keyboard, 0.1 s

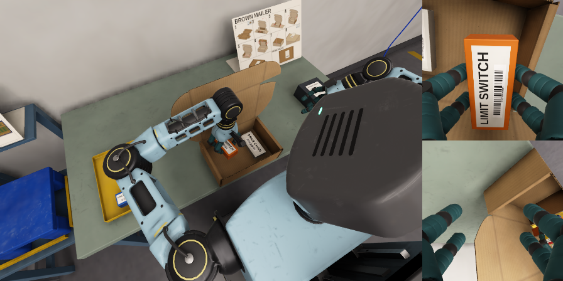R 352 571 470, -61 79 1, -29 -21 -93, 64, tips 19 -40 131, 19 40 131, -19 40 131, -19 -41 131. L 29 616 340, -1 100 -2, -80 -2 -59, 38, tips 18 25 130, 19 -29 131, -19 -29 131, -19 25 130. Base. Camera 1561, -3 87 50, 100 3 0

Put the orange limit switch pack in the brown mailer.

R> x1 L> d11 f14 w5 e2 x15
